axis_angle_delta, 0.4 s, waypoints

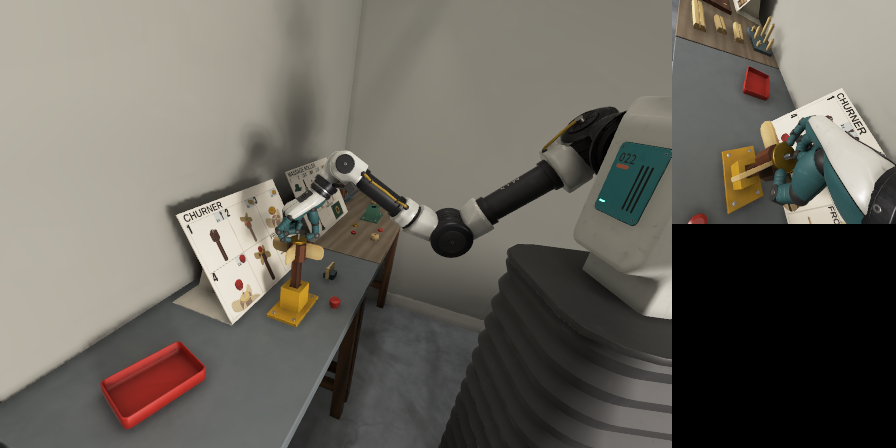R 593 -233 203, 1 0 -100, 85 52 1, 23, tips 16 20 106, 17 74 106, 7 43 72, -10 40 63, -21 40 57. Base. Camera 474 477 563, 3 -92 -38, -99 -8 11

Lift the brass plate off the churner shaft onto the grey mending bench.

position: -0.1 0.0 1.2; rotation: -0.29 0.96 0.04 0.6; gripper: 0.8; thumb: 0.0 0.9 -0.2; index: 0.2 -1.1 -0.3; middle: 0.0 0.0 -0.4; ring: 0.0 0.0 -0.4; little: 0.1 0.1 -0.3
base: 0.0 0.0 0.0
